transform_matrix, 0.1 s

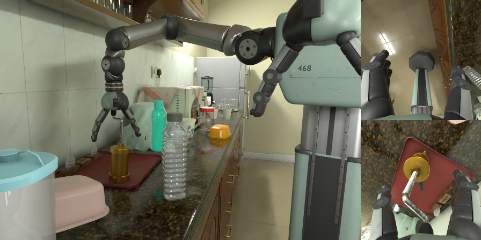R 396 -582 1000, -1 1 -100, 85 -53 -2, 126, tips 0 -75 145, 23 74 147, 0 74 147, -23 74 147. L 585 65 1151, 0 0 -100, 0 -100 0, 126, tips 0 76 145, 23 -74 147, 0 -74 147, -23 -74 147. Base. Camera 964 137 1191, -78 -60 -16, -61 79 1
right matrix: 0.528 0.849 -0.012 0.396 0.849 -0.528 0.010 -0.582 0.002 -0.016 -1.000 1.000; gripper: 0.126; thumb: 0.000 -0.075 0.145; index: 0.023 0.074 0.147; middle: 0.000 0.074 0.147; ring: -0.023 0.074 0.147
left matrix: 1.000 0.000 -0.002 0.585 0.000 -1.000 0.001 0.065 -0.002 -0.001 -1.000 1.151; gripper: 0.126; thumb: 0.000 0.076 0.145; index: 0.023 -0.074 0.147; middle: 0.000 -0.074 0.147; ring: -0.023 -0.074 0.147
base: 0.000 0.000 0.000

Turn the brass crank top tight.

right matrix: 0.535 0.845 -0.005 0.393 0.845 -0.535 0.007 -0.581 0.003 -0.008 -1.000 1.021; middle: 0.000 0.073 0.147
left matrix: 1.000 0.000 -0.003 0.586 0.000 -1.000 0.003 0.062 -0.003 -0.003 -1.000 1.151
